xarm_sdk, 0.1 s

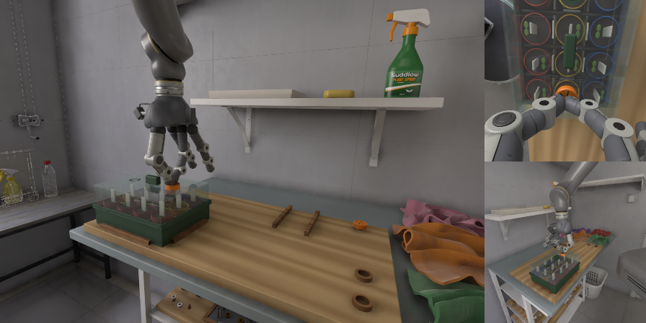R 411 289 151, 0 0 -100, 79 61 1, 0, tips 0 -10 174, 30 111 168, 0 6 176, -30 109 169. Base. Camera 326 -269 294, 42 89 -19, 91 -42 3
arm.set_servo_cartesian([410.8, 288.8, 151.3, 179.7, 0.0, 127.7])
arm.set_gripper_position(0)
arm.move_thumb(0.0, -10.5, 173.8)
arm.move_index(30.3, 110.8, 167.9)
arm.move_middle(0.0, 6.3, 176.3)
arm.move_ring(-30.3, 108.5, 169.0)
base.move(0.0, 0.0, 0.0)

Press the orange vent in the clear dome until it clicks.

arm.set_servo_cartesian([411.9, 289.7, 158.6, 179.4, 0.1, 127.7])
arm.move_thumb(0.0, 7.4, 166.3)
arm.move_index(30.3, 102.7, 172.9)
arm.move_middle(0.0, -21.4, 161.6)
arm.move_ring(-30.3, 100.4, 174.1)
